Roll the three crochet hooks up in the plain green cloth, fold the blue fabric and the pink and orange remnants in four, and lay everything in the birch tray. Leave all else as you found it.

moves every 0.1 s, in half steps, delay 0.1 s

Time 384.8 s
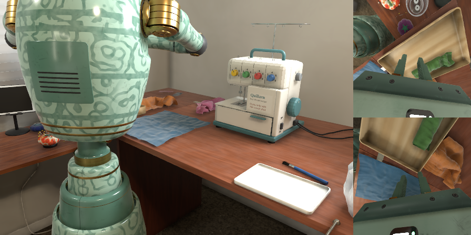C518 R455574583500600500501500600030e524522558 L404574582500600500501500600029e332517575

hold
B500500499
B497501490
B492503473
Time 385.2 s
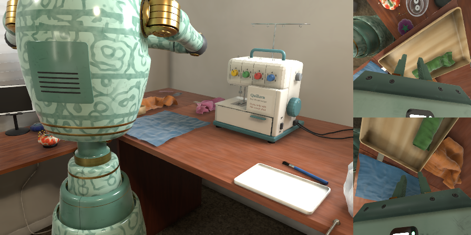C518 R455574583500600500501500600030e524522557 L404574582500600500501500600029e332517576

B487506456
B484508444
B483509438
B484508440
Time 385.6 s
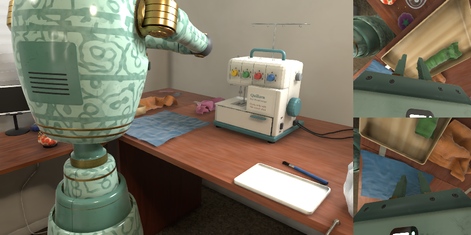C518 R465574573500600500515500599030e530522536 L414574580500600500515500599029e343517584

L500500500 B486507448
B490505463
B495502482
B498500490
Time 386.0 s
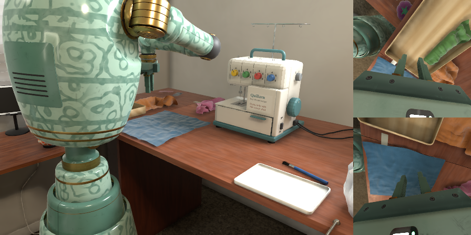C518 R473574563500600500528500596030e532522520 L423574576500600500528500596029e352517589

B499500483
B499500468
B498500453
B497500441
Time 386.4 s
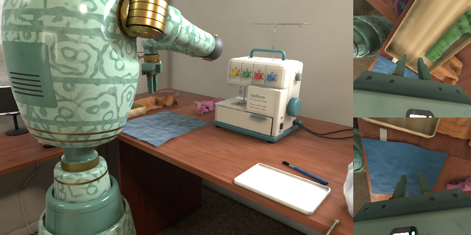C518 R478574559500600500535500594030e535522510 L430574576500600500535500594029e362517595

B496501434
B496501429
B496500427
B496500430
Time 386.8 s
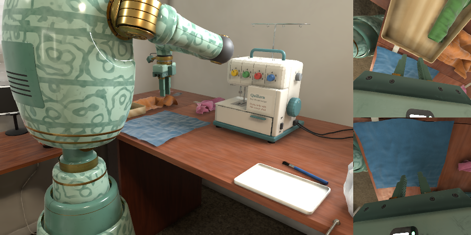C518 R493574545500600500553500585030e539522484 L449574571500600500553500585029e387517603

B497501435
B497501445
B498500456
B498500470
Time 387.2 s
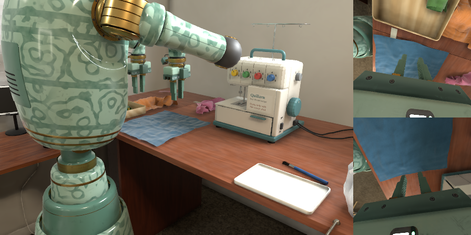C518 R504574529500600500567500574030e538522463 L465574563500600500567500574029e409517606

B499500485
hold
hold
hold
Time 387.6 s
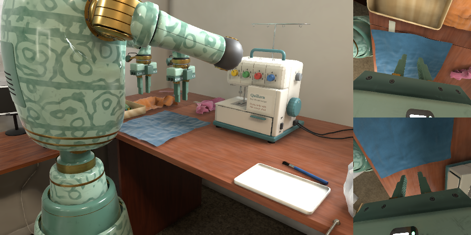C518 R506574525500600500570500571030e538522460 L469574561500600500570500571029e412517606

hold
hold
hold
R497512503 L498512501
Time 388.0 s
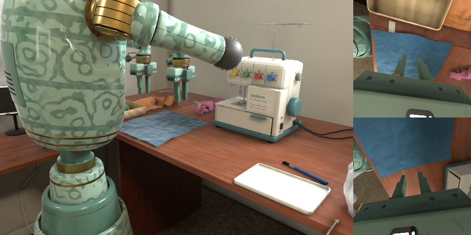C518 R506574526500600500570500571030e538522460 L469574561500600500570500571029e412517606

R495528504500498500500 L498528501500498500500
R493542504500496500500 L497542503500496500500
R491552505500496500500 L495552504500496500500
R490556506500496500500 L495556504500496500500
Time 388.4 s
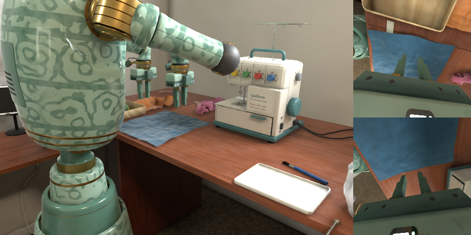C518 R505582527500600500569500572030e535528460 L468582561500600500569500573029e411522605

R492556506500494500500 L497556505502496499500
R494556505 L497554503
R494556502 L497554503500498500500
R496558501 L498554501
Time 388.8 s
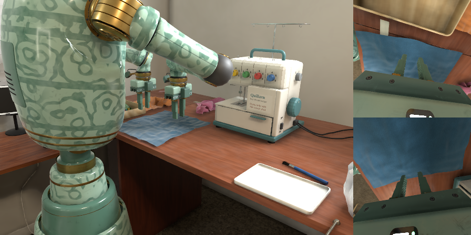C518 R503595528500600500567501574030e531535460 L468595562500600500567500574029e409529603

R500556500 L500552500
R502544499 L499542498
R499530498 L499528498
R499514498 L500512500
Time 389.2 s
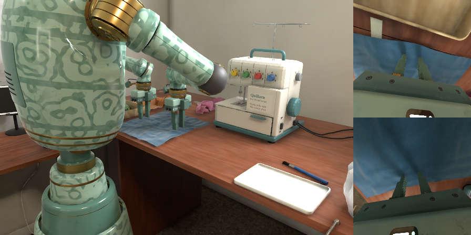C518 R503604528499600500567500574030e528541460 L468604562500600500567500574029e408533600

L500502500
hold
R500498500499500498500
hold
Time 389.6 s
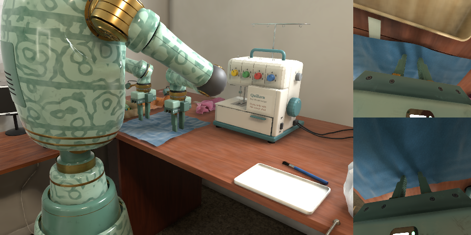C518 R503605528500600500567500574030e528541460 L468604562500600500567500574029e408534600

hold
R499500498 L500500500
R499502498 L500502500
R500504500 L499504498
R500506500 L499504498
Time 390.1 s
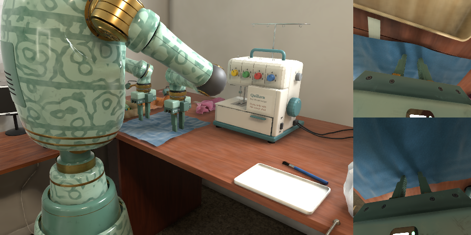C518 R503605528500600499567500574030e527541460 L468605562500600500567500574029e408534600

L500504500
R499504498 L500504500
R499506498 L499504498
R500506500 L499504498
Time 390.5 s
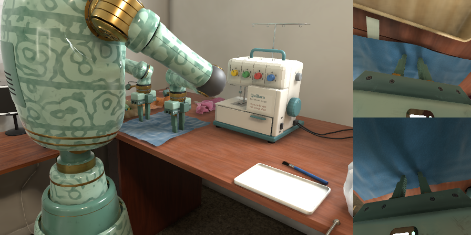C518 R503606528500600500567500574030e527542460 L468606562500600500567500574029e408534600

L499506498
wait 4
R499504498500500500500
L500504500
hold
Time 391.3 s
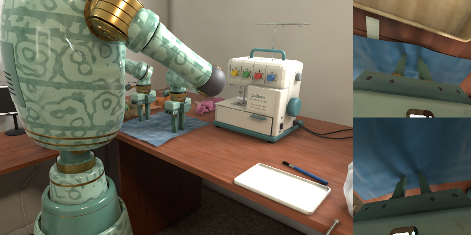C518 R503606528500600499567501574030e527542460 L468606562500600500567500574029e408534600

R500504500500500500500
hold
hold
hold
L499504498500500500500
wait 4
R500504500500500500496 L498504501500500500496
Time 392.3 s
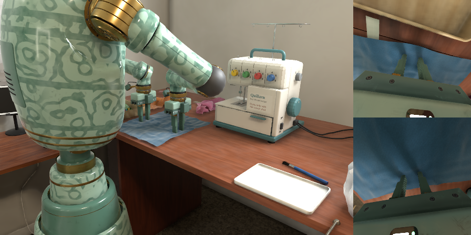C518 R503606528500600499567501574030e527542460 L468606562500600500567500574029e408534600

hold
R499504498500500500496 L500504500500500500496
hold
R500504500500500500496 L500506500500500500496
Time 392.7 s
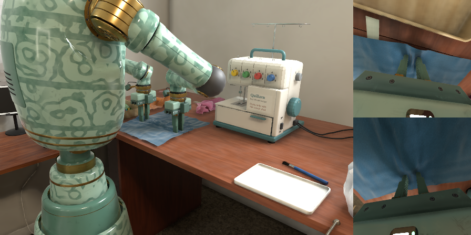C518 R503606528499600499567501575022e527542460 L468606562500600500567500574021e408534600

hold
R500506500500500500496 L497504500500500500496
hold
R500504500499502498496 L498504501500500500496
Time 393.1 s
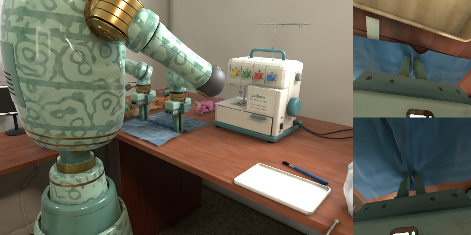C518 R503606528499600500567501575014e527542460 L468606562501600500567499574013e408534600

hold
R500504500500500500497 L500506500500500500497
hold
R500504497500500500497 L498504501500500500497
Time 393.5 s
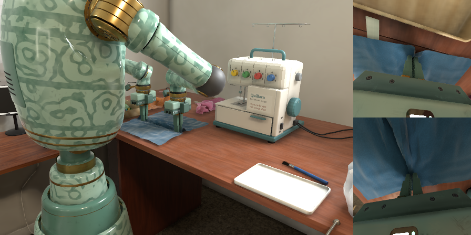C518 R503606528499600499567501574006e527542460 L468606562501600500567499574004e408534600

hold
R500506500
hold
hold
R502504499500500500506 L500506500501500502506
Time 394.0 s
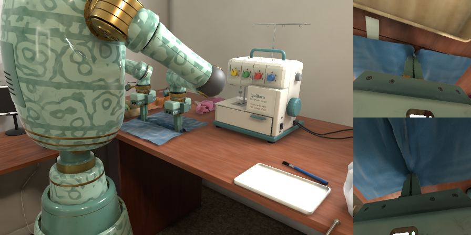C518 R503606528499600499567501574002e527542460 L468606562501600500567499574001e408534600

hold
hold
L498504501
R500506500
hold
hold
R502504499
L500506500
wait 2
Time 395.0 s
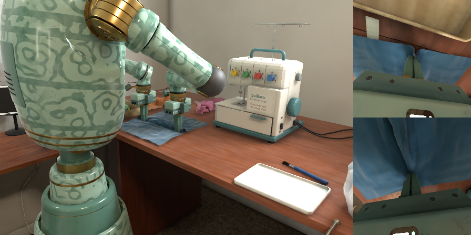C518 R503606528499600500567501575002e527542460 L468606562500600501567499574002e408534600

L498504501
R502506499
hold
hold
R502504499
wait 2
R502488499 L500490500
R501470502 L501470502
R501448504 L503448503
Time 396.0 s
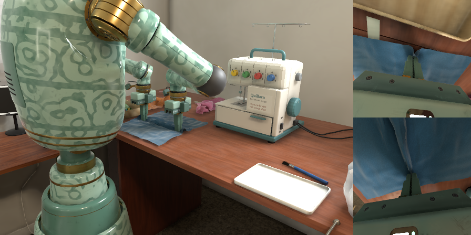C518 R503604528499600500567501574002e528540460 L468603562500600501567499574002e408533601

R503436503 L504436505
R505430506 L505432506
R508432509 L508432509
R509432511 L509432511
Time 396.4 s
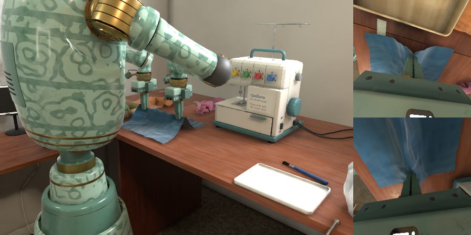C518 R504589530500600500567501574002e532532462 L469589564501600501567499574002e409525604

R510432512 L512434511
R513434515 L514434514
R516436518 L518436519
R524440525 L524442525
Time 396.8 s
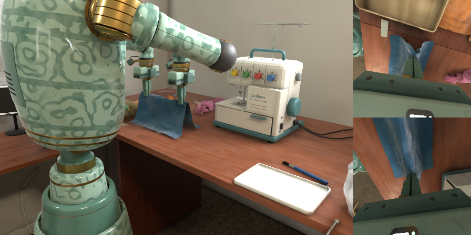C518 R507575533500600499567501575002e535522465 L472575567500600501567499574002e411517606

R530446532 L530448532
R537456537 L537456537
R542464540e491482526 L542464543
R543470545 L545470546
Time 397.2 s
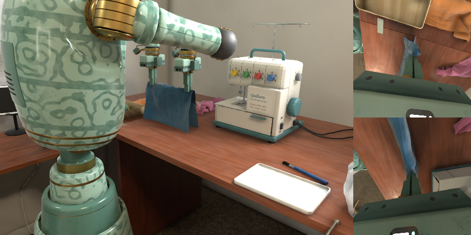C518 R515565541499600499567501575002e535515471 L480565575500600500567500574002e415511607

R542474543 L542474543
R535478535 L533480535
R524486522 L522486523
R512492511 L510492512
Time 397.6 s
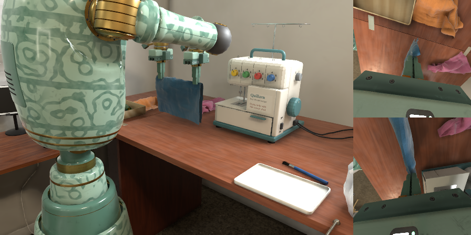C518 R522561548499600499566501575002e532512476 L487561582500600500567500574002e419509606

L504496505
hold
hold
hold
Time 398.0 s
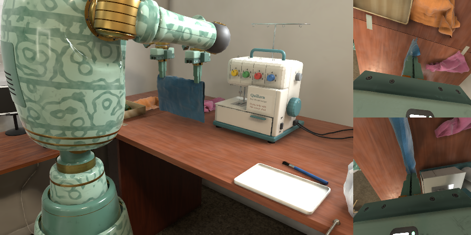C518 R523561549500600499567501575002e532512477 L488560583500600501567499574002e419509606

L499500498
hold
hold
hold
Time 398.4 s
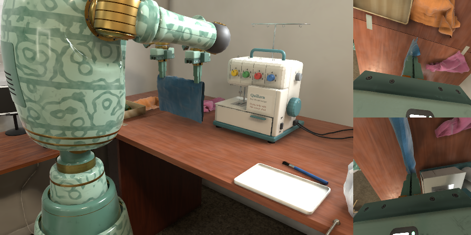C518 R523561549500600499567501575002e532512477 L488560583500600501567499574002e419509606

hold
hold
hold
hold
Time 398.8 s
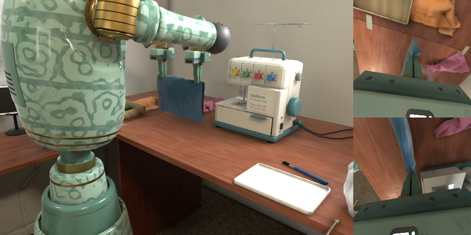C518 R523561549500600499567501575002e532512477 L488560583500600501567499574002e419509606

hold
hold
hold
R492508491 L492508491
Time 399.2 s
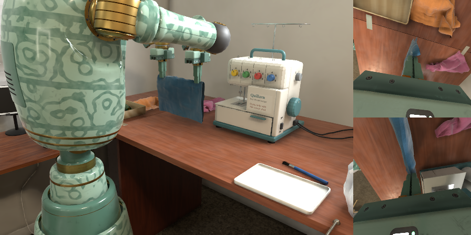C518 R523561549500600499567501575002e532512477 L488560583500600501567499574002e419509606

R484518485 L483518483
R476528475 L475528474
R470534471 L471534469
R467538465 L467536468
